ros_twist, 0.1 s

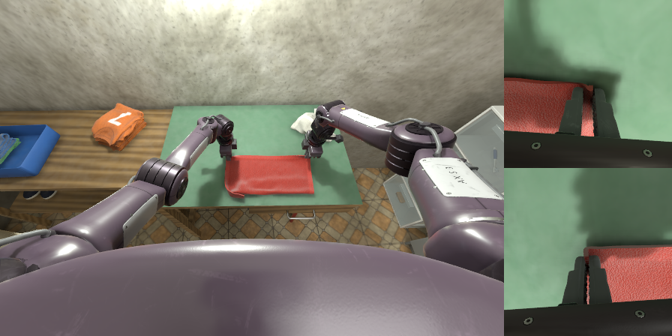R 603 -256 36, 9 0 -100, -100 -3 -9, 3. L 608 109 15, -2 0 -100, 100 3 -2, 10. Base. Head 0 60. Camera 123 -1 759, 50 0 -87, 0 -100 0

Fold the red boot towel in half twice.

right_twist: {linear: {x: 0.000, y: 0.000, z: 0.000}, angular: {x: 0.00, y: 0.00, z: 0.00}}
right_gripper: {position: 0.004}
left_twist: {linear: {x: -0.011, y: 0.000, z: 0.001}, angular: {x: 0.00, y: 0.00, z: 0.00}}
left_gripper: {position: 0.007}
cmd_vel: {linear: {x: 0.000, y: 0.000}, angular: {z: 0.00}}
head: {pan: 0.00, tilt: 0.00}
